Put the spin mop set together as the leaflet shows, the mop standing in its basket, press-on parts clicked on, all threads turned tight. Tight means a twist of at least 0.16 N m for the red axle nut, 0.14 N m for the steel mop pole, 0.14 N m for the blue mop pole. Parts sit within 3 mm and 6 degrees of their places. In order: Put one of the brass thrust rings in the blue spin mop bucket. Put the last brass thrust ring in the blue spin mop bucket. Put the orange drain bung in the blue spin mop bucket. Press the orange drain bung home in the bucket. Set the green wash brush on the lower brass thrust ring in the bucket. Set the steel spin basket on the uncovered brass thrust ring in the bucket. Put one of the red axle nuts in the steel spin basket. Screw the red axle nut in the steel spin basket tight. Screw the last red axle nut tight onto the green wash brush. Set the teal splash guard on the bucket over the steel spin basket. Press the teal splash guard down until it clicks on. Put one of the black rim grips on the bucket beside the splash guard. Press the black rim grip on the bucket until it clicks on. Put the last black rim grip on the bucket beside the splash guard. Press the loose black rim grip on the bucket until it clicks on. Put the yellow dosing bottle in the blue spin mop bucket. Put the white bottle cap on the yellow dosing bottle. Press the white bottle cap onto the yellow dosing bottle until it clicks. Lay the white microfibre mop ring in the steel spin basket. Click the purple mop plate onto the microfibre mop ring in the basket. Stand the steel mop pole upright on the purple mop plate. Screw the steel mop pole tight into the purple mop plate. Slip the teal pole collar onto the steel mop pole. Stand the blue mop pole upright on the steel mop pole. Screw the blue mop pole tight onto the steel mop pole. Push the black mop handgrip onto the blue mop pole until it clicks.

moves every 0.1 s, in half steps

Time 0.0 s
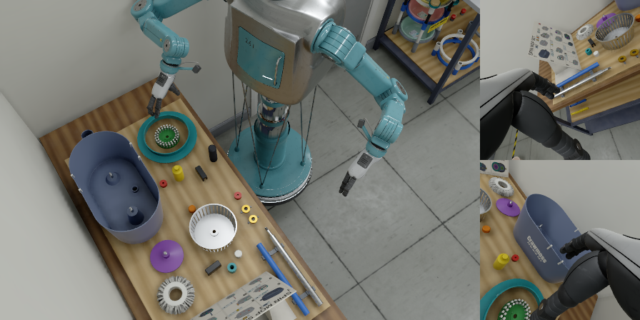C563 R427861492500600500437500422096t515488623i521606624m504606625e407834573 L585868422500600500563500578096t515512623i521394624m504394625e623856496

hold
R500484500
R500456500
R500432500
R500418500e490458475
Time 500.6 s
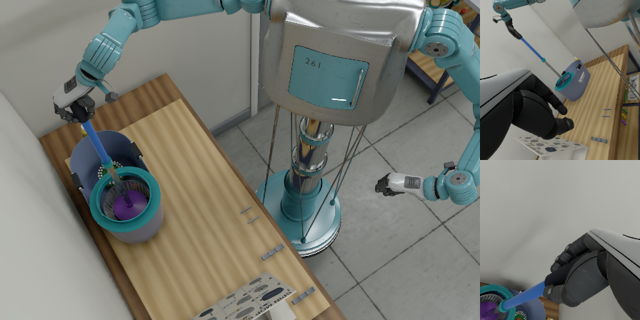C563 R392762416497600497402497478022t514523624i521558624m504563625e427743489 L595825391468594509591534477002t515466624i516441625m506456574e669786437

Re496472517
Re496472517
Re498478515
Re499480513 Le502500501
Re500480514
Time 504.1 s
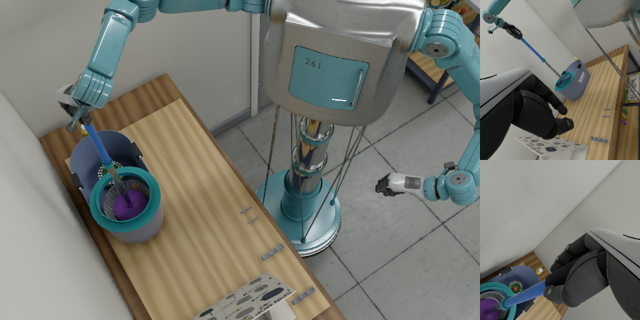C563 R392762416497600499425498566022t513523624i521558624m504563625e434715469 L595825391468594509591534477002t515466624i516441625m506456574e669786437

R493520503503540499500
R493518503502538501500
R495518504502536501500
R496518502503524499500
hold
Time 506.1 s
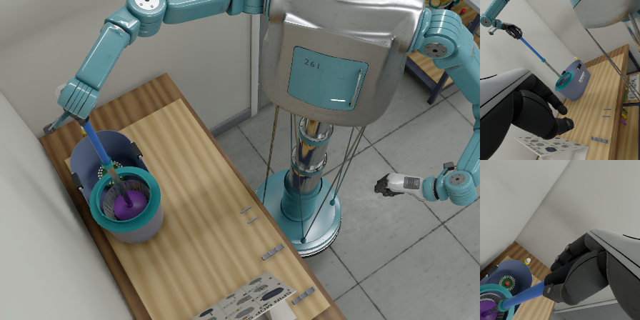C563 R391761416497600501443498582023t515523625i521559625m504564625e437716462 L594825390468594509591534477002t515466624i516441625m506456574e669786437

R498502499500444500500t500514496m501495498
R498502499500442500500t500513497
R499502497500442500500
R500502496500442500500
R500500496502442501500e486504555
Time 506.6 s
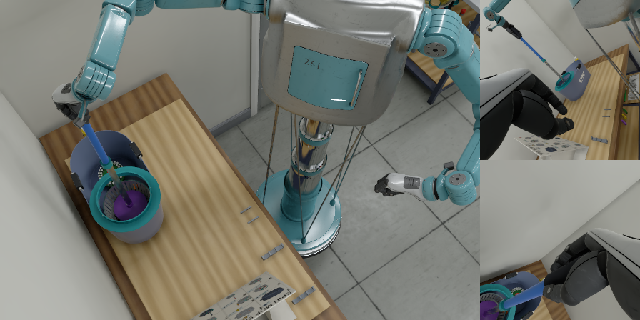C563 R391761416497600499409498541023t515523625i521559625m504564625e431715477 L594825391468594509591534477002t515466624i516441625m506456574e669786437

R499500497502442501500
R501502498500442500500
R501502498500448500500t499514497
R498508499500468500500t499513497
R496516500500488500500
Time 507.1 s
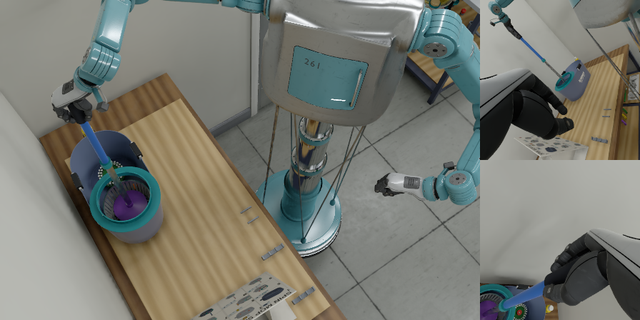C563 R391761415498600498400498496023t514523625i521559625m504564625e428719489 L594825391468594509591534477002t515466624i516441625m506456574e669786437

R494522501t499514497
R492530502t500516496i499493497
R491536504t500518495i499492497
R490540505t503519495m500495498
R488542504
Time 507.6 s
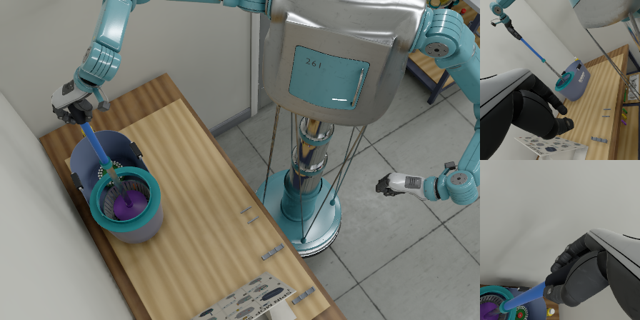C563 R391762415497600497400497494023t514522624i521557624m504563624e428720490 L595825391467594509591534477002t515466624i516441625m506456574e669786437

R489542502
hold
hold
hold
R490540505503524499500
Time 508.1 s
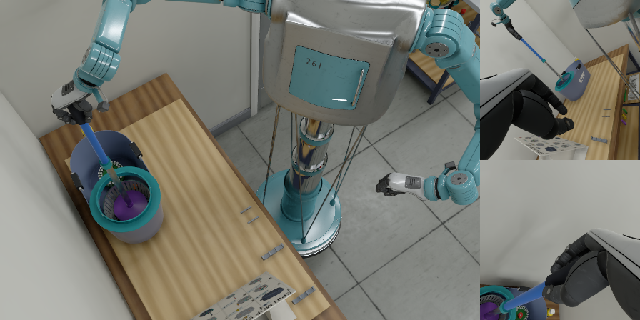C563 R390762415498600497400497494022t515522624i521557624m504562624e428720490 L595825391467594509591534477002t515466624i516441625m506456574e669786437

R489538507503546499500
R490536505503554499500
R491534504503556499500
R491532506503556499500
R491530506502556501500
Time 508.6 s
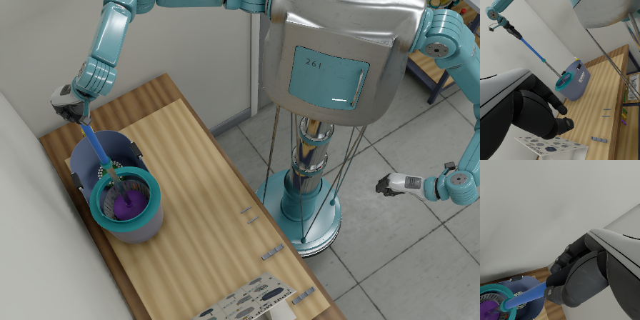C563 R390762415498600499407499537022t512522624i521556623m504563624e431717478 L595825391467594509591534477002t515466624i516441625m506456574e669786437

R492528505503556502500
R492526505503556502500
R495524504502556501500
R495522504502552501500
R495522504503534502500
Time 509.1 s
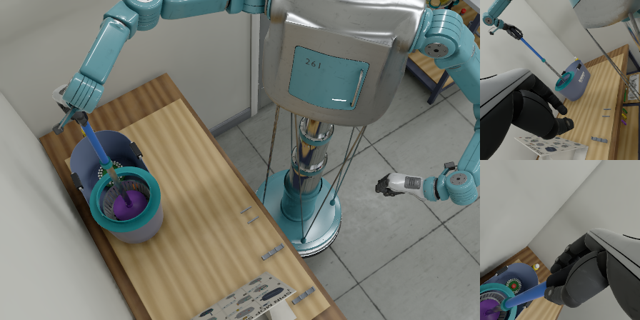C563 R389762416498600499434499575022t512522624i521556623m504563624e435718465 L595825391468594509591534477002t515466624i516441625m506456574e669786437

R496522502
hold
hold
R497514501
R498508499
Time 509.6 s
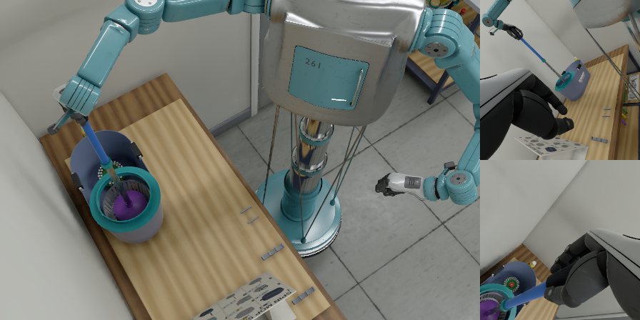C563 R389762417498600500438499578022t512522624i521556623m504563624e436718463 L595825391468594509591534477002t515466624i516441625m506456574e669786437

R500504500
R502500501
R502496501
R502492501t502520496
Rt500518496i500495498
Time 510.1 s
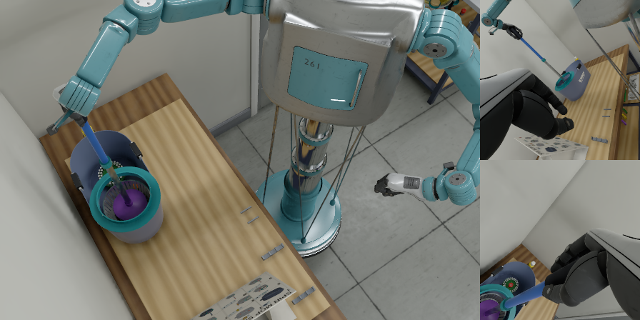C563 R389762416498600500438498579022t515523624i521557624m504563625e436717463 L594825391468594509591534477002t515466624i516441625m506456574e669786437

Rt499519495i500493497
hold
Rm501495498
hold
hold
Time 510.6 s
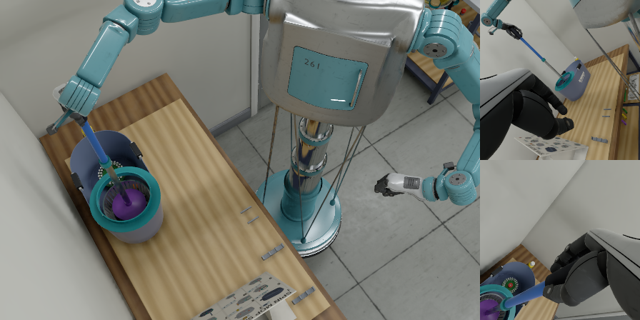C563 R389761416497600500439498579022t514523624i521557624m504563625e436717463 L594825391468594509591534477002t515466624i516441625m506456574e669786437

hold
R501498498
R502498497t499519495i499493498
R503498495
hold
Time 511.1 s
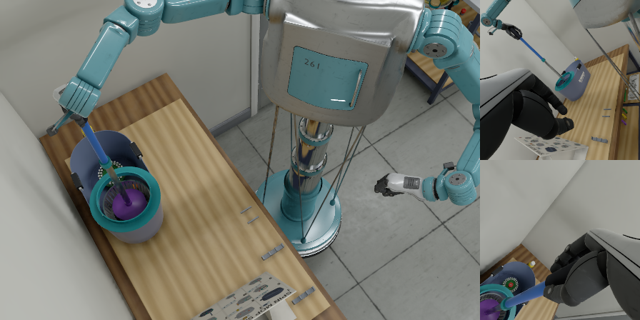C563 R390761416498600500439498579022t513523624i521557624m505563625e436717462 L594825391468594509591534477002t515466624i516441625m506456574e669786437

R502498497
R502496497
hold
R501498498
hold
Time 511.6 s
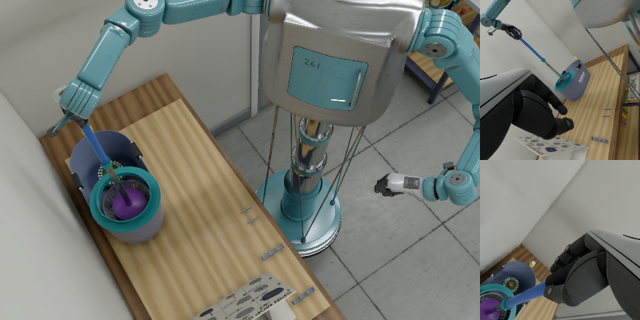C563 R390761415497600501439498579022t513523624i521557624m505564625e437717461 L594825391468594509591534477002t515466624i516441625m506456574e669786437

hold
hold
R502498501502494501500t499518495m500494498
R502498501502486501500
R500498500500476500500e490488527
R501496498500466500500
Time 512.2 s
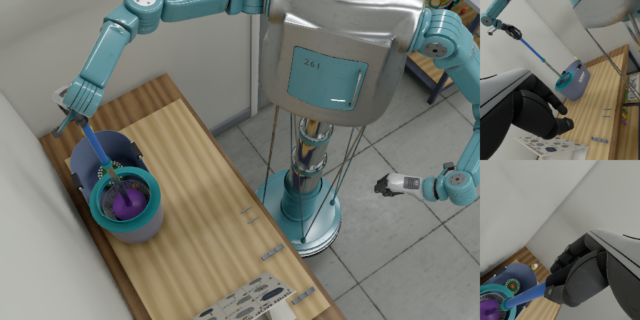C563 R390761415497600500431498572022t512523624i521557624m504564625e436716464 L594825391468594509591534477002t515466624i516441625m506456574e669786437

R503496499502456501500
R503498499502452501500
R502498497500450500500
R502498497500450500500
R504496498502454501500
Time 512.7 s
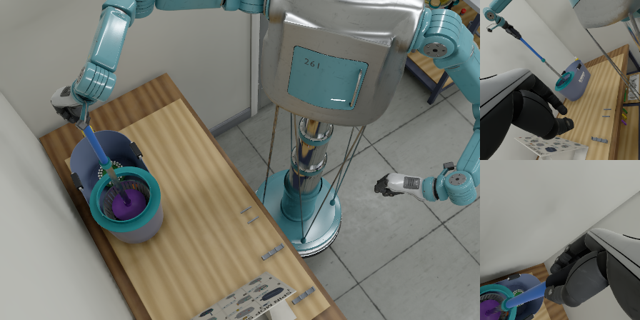C563 R390761414497600499407498536022t512523624i521557624m504564625e431717477 L594825391468594509591534477002t515466624i516441625m506456574e669786437

R503494499502460501500
R503494499500470500500
R503496499500480500500
hold
R500498500
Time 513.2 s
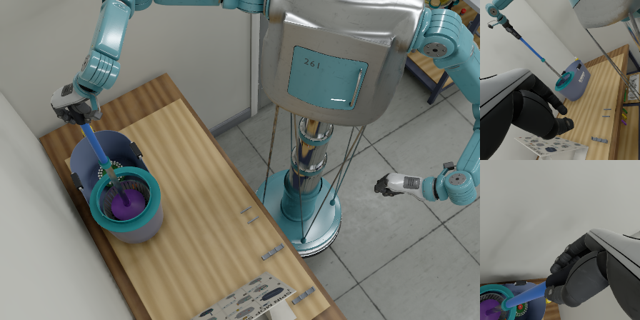C563 R391761414498600499401498513022t511523624i521557624m504564625e429718484 L594825391468594509591534477002t515466624i516441625m506456574e669786437

hold
hold
R491502511498500499500
R479506518497500498500t502519496
R472504503499500497500e502494497
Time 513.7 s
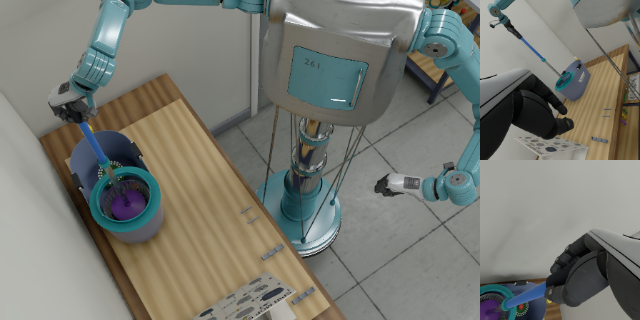C563 R388762416499600498401500513022t511522624i521556624m504563625e429719486 L594825391468594509591534477002t515466624i516441625m506456574e669786437

R471500482504500498500
R476500471505500496500
R481500474504500498500
R491500485503506499500
R499500494502510501500
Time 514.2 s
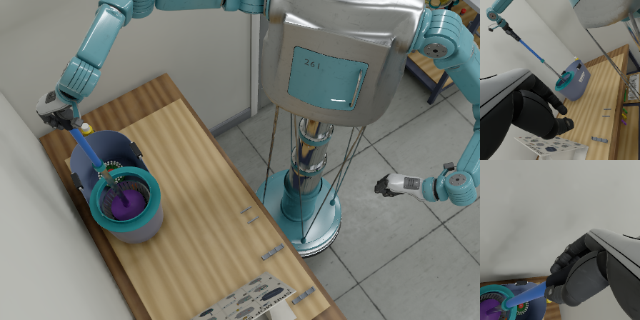C563 R383762410503600501401503515022t511523624i521556624m504564625e431717476 L594825390468594509591534477002t515466624i516441625m506456574e669786437

R504498498501514503500
R506498499501514503500
R516500508498508503500
R524500522495502504500
R524500529494500506500
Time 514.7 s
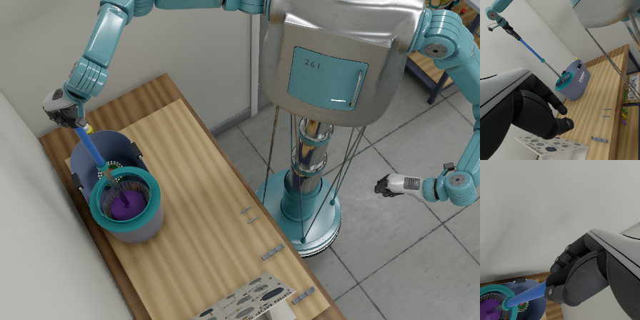C563 R387762413500600499403500522022t511523625i521556624m504564625e431717478 L595825390468594509591534477002t515466624i516441625m506456574e669786437

R522502526
R513502513499500502500
hold
hold
hold
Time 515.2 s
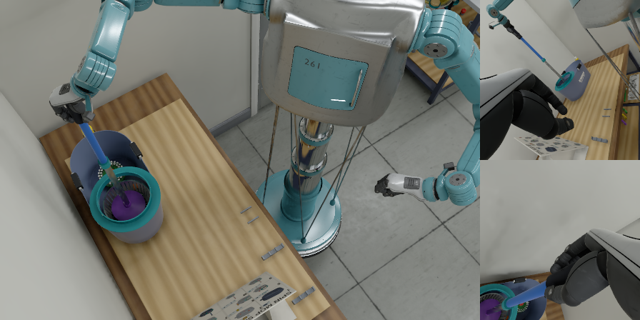C563 R389762415499600498403499522022t511523625i521556624m504564625e429718483 L595825390468594509591534477002t515466624i516441625m506456574e669786437

hold
R490500486503500499500
R483498468506500499500
R485498460506500499500
R493498467506502499500
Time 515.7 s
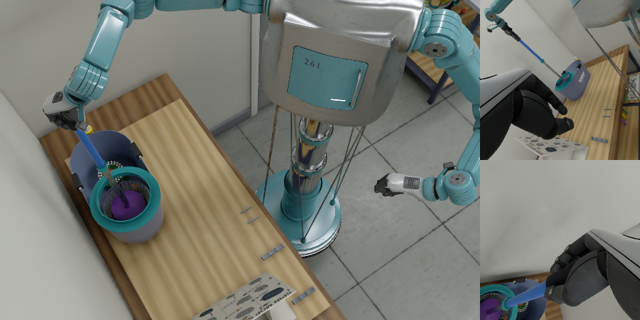C563 R387762409501600501403500523022t511523625i521556624m504564625e431717475 L594825390468594509591534477002t515466624i516441625m506456574e669786437

R499496483504504500500
R504496498501508503500
R506496502499510502500
R505498503499510502500
R506500516497506501500e495494518
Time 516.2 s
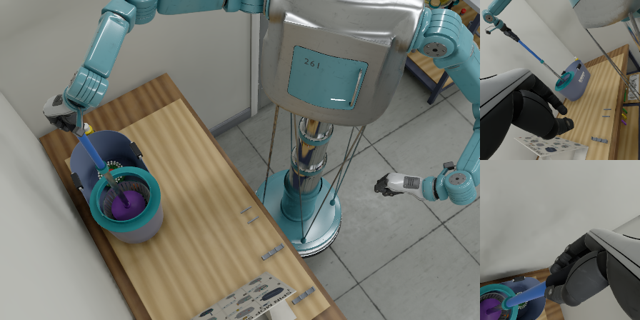C563 R388762409500600502404500530022t512523625i521556624m504564625e433717470 L594825391468594509591534477002t515466624i516441625m506456574e669786437

R508500531494502501500
R507498538494502501500
R505500534494502501500t503518495m500493497
R503500518497500501500
hold
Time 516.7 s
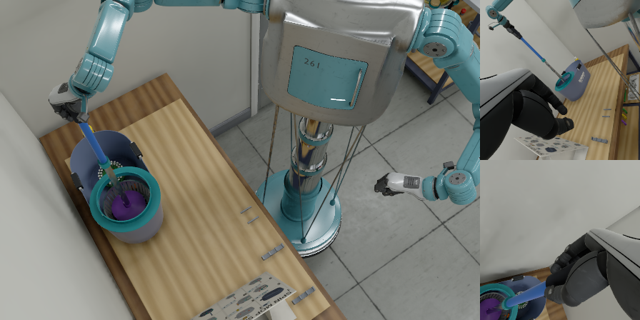C563 R389762416499600497405500530022t512523624i521557624m504563625e430717481 L594825391468594509591534477002t515466624i516441625m506456574e669786437

hold
hold
hold
hold
hold
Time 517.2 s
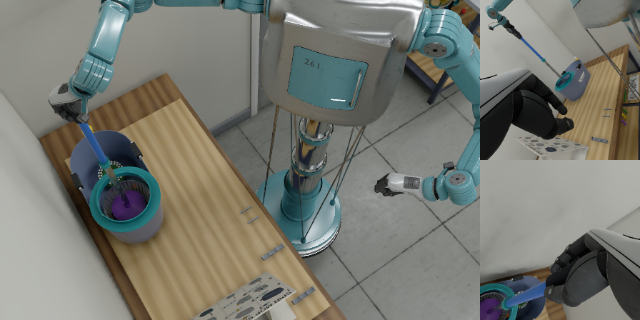C563 R389762416499600498405500530022t512523624i521557624m504563625e430717481 L594825391468594509591534477002t515466624i516441625m506456574e669786437

hold
R499500497
R495500482501500498500
R492502469502500497500
R492500464504500498500
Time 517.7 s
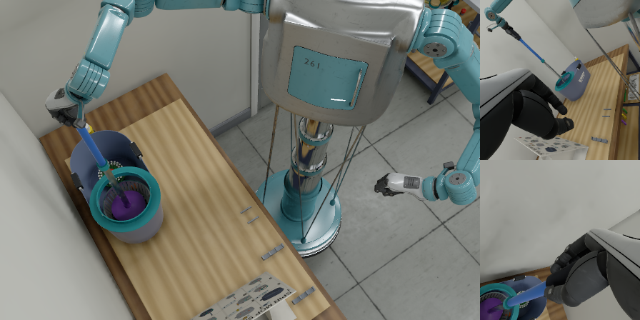C563 R388762411501600499405501530022t512523624i521557624m504563625e431717476 L594825391468594509591534477002t515466624i516441625m506456574e669786437

R496500469506500499500
R500500481503504499500
R503500495500508500500
R503500502500510500500
R504500505500510500500
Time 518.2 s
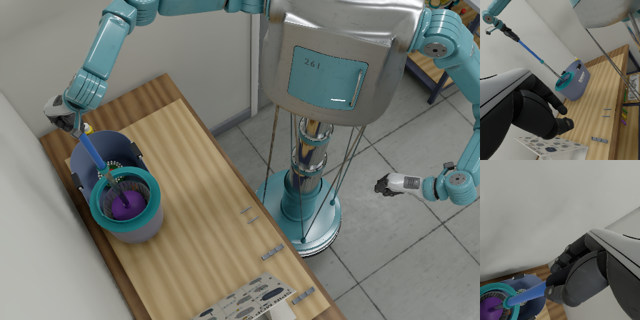C563 R388762408501600501407501536022t512523624i521557624m504564625e434716469 L594825391468594509591534477002t515466624i516441625m506456574e669786437

R505500518497508501500
R506502532493504500500
R505502536493500500500
R503502533494500501500e488502542
R500502519e494498525
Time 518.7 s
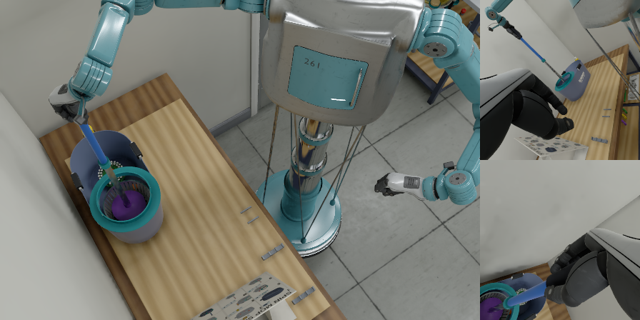C563 R389762416500600496407501538022t512523624i521556624m504563625e431717478 L594824391468594509591534477002t515466624i516441625m506456574e669786437

R500502504498500499500
hold
hold
Rt502518496i500493497
R498502499
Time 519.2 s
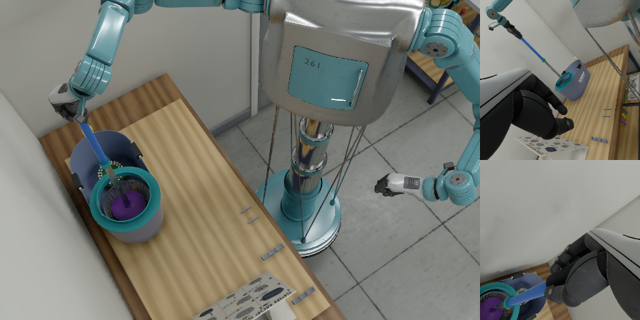C563 R389762416500600496407502538022t512523624i521556624m504563625e430717479 L594825391468594509591534477002t515466624i516441625m506456574e669786437

R494502484503500499500
R489502469507500497500
R488502455507500497500
R489502450508500498500
R492500457507500500500
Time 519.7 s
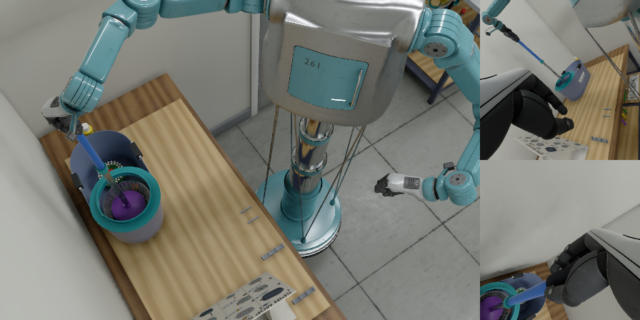C563 R387762406502600503407501538022t512523624i522556624m504563625e435716466 L594825391468594509591534477002t515466624i516441625m506456574e669786437

R494500468504500500500
R497500482
R499500494500500500500
hold
hold
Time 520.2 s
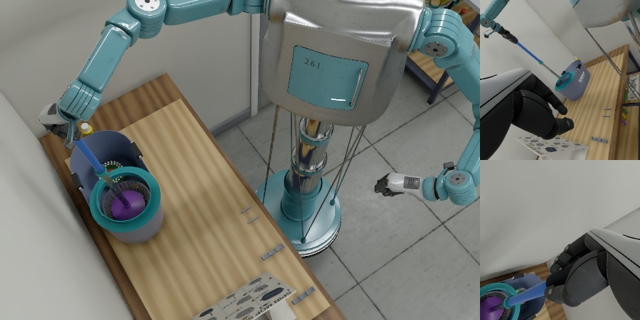C563 R386762403502600504407501538022t512523624i522556624m504563625e438717459 L594825391468594509591534477002t515466624i516441625m506456574e669786437

hold
R498500489503500499500
R497500479
R500502481503504499500
R504502490502508501500
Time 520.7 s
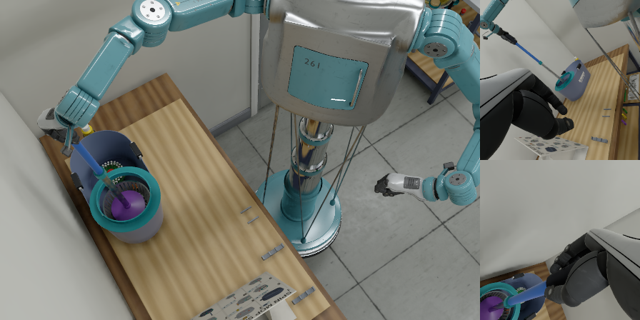C563 R386762400503600506408500540022t512523624i522556624m504564625e441718454 L595825391468594509591534477002t515466624i516441625m506456574e669786437

R504500498500508500500
R502500501499508502500
R501502503499506502500
R501502506
R503500521497500501500
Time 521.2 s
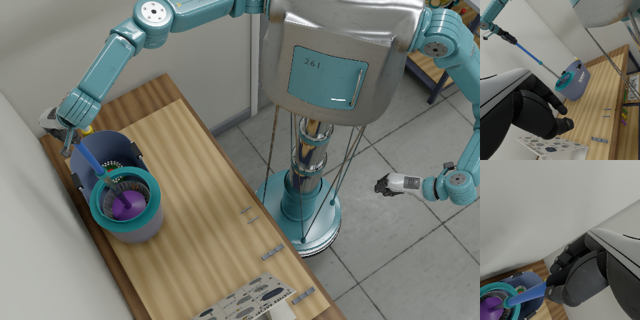C563 R387762401502600505410500544022t512523624i522556623m504563625e442718452 L595825391468594509591534477002t515466624i516441625m506456574e669786437

R506500539493500500500e462482571
R506502554490500501500
R509502558490500501500
R511502550490500501500
R508502536493500500500
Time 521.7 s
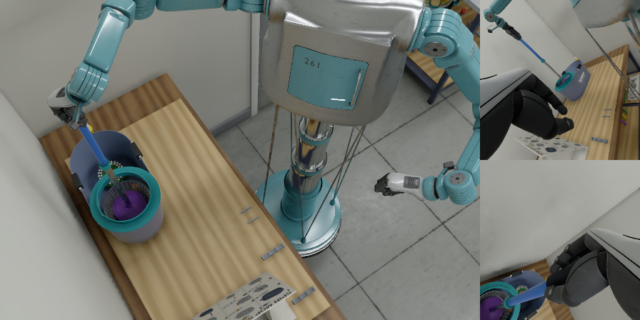C563 R389762414501600497410502544022t512523624i522556623m504563625e432716473 L594825391468594509591534477002t515466624i516441625m506456574e669786437

R503502518
R501502506
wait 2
Rt502514497i499495498m501495498
Rt501505499i500498499m500498499
R498502499t500499500i500501500m500501500
Rt500499500i500501500
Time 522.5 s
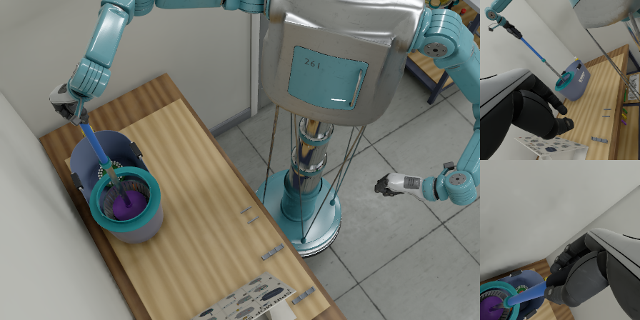C563 R389762416501600496410502544024t512522624i522556624m504564624e431717477 L595825391468594509591534477002t515466624i516441625m506456574e669786437

Rt500499500i500502500m500502500
Rt500498500i500503500m500503500
Rt501495500i500509501m500507500
Rt502490500i500518502m500512501
Rt503484499i500522501m500516500
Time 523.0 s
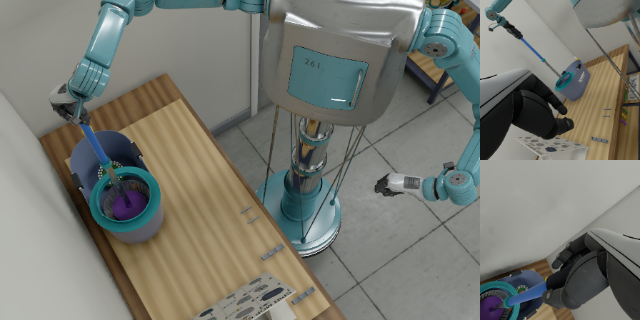C563 R389762416501600496410503544043t513514624i522570625m504574625e431717477 L595825391468594509591534477002t515466624i516441625m506456574e669786437

Rt504482499i500520501m500515501
Rt503485499
Rt503491499
R500500500t501497500m500501500
Rt499505501
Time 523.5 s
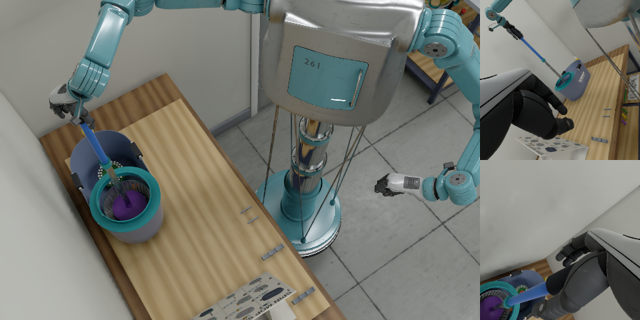C563 R389762416501600496410503544073t517497624i522586626m504586626e431717477 L594825391468594509591534477002t515466624i516441625m506456574e669786437

R500498500t498507501
R500496500t499507501
R500494500t499504500
R501490498
R503486499
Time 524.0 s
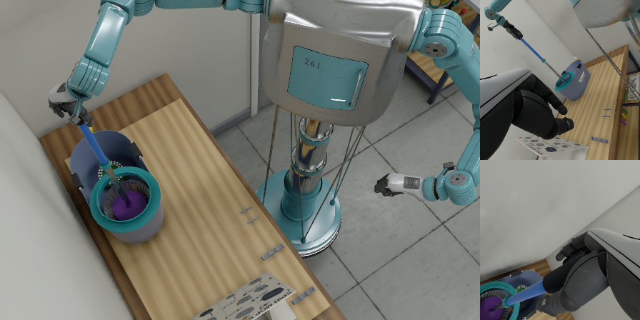C563 R389760415501600496410503544066t515505624i522586626m504586626e431716477 L594825391468594509591534477002t515466624i516441625m506456574e669786437

R504482498t500501500
R504480500t500502500
R513478517
R522480540
R534494559
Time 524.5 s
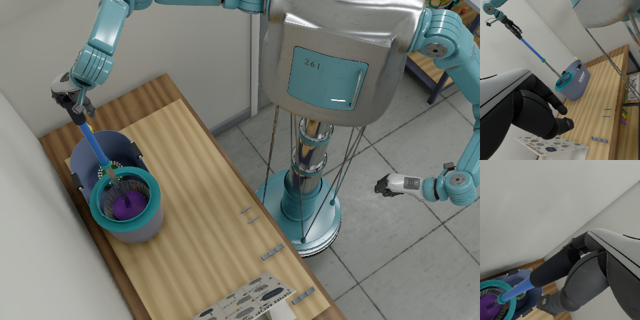C563 R393755421501600496410502544064t515507624i522586626m504586626e430715481 L594825390468594509591534477002t515466624i516441625m506456574e669786437

R540514568e486520574
R549542553e489526562
R559564530e493528538
R562578511
R558580501
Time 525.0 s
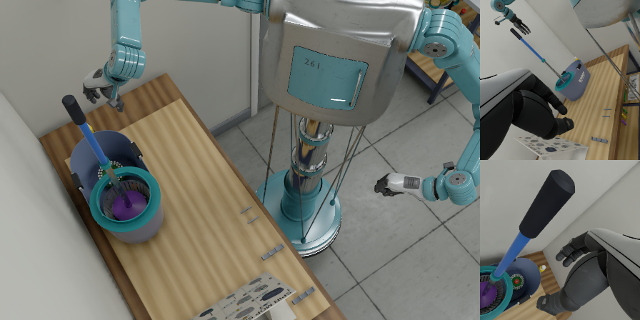C563 R407770430500600496410502544064t515507624i522586626m504586626e428722494 L594825391468594509591534477002t515466624i516441625m506456574e669786437

R548568499
R536552499
R520528498
hold
hold
R500500500
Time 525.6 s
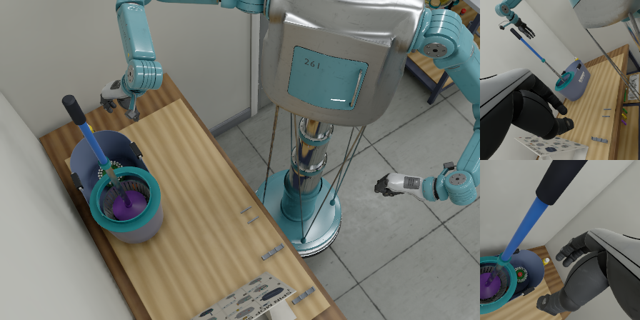C563 R414779430501600496410502544064t515507624i522586626m504586626e427724493 L594825391468594509591534477002t515466624i516441625m506456574e669786437

R503504502
R522520502
R544540505
R565556506
R577568506e500504474
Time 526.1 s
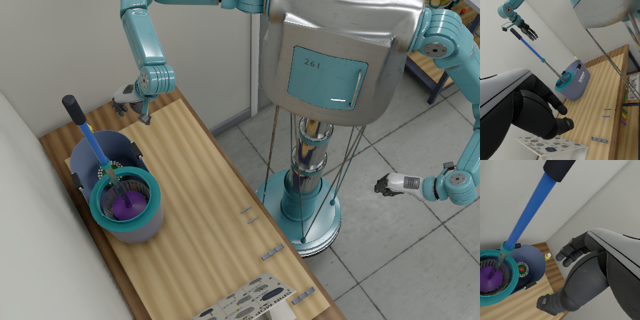C563 R422787431501600496410502544064t515507624i522586626m504586626e427726491 L594825391468594509591534477002t515466624i516441625m506456574e669786437

R580572508e503502462
R577568509
R567556507
R550544503
R527524503
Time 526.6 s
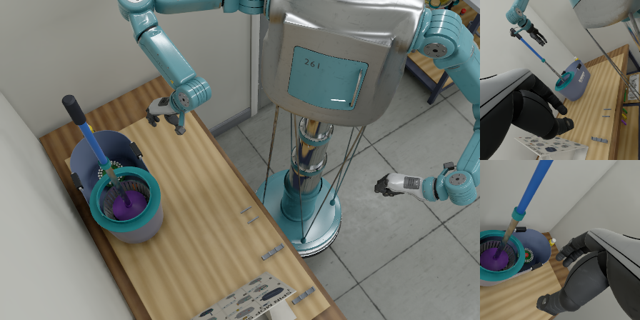C563 R441803433501600496410502544064t515507624i522586626m504586626e428728480 L594825391468594509591534477002t515466624i516441625m506456574e669786437

R509508501
hold
hold
hold
hold
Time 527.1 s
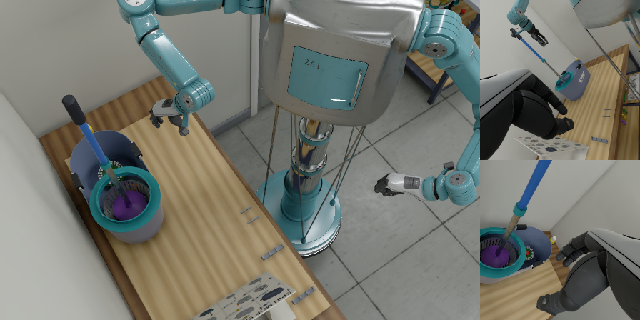C563 R442804433501600496410503544064t515507624i522586626m504586626e428728479 L594825391468594509591534477002t515466624i516441625m506456574e669786437

hold
hold
hold
hold
hold
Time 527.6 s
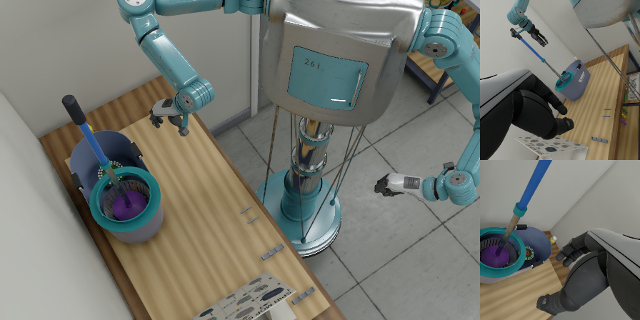C563 R442804433501600496410503544064t515507624i522586626m504586626e428728479 L594825391468594509591534477002t515466624i516441625m506456574e669786437

done
